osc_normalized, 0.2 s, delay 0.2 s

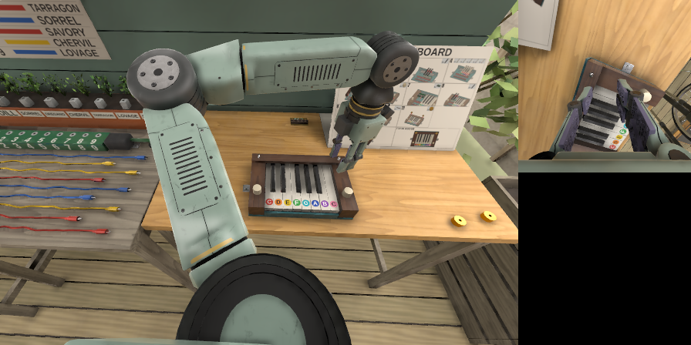R 605 -196 97, 0 1 -100, -92 -38 0, 40. Base. Camera 232 3 497, 62 2 -78, 4 -100 0

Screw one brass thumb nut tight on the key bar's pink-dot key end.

[-0.133, -0.320, -0.003, -0.008, 0.000, 0.426, 0.33, 0.000, 0.000, 0.000]
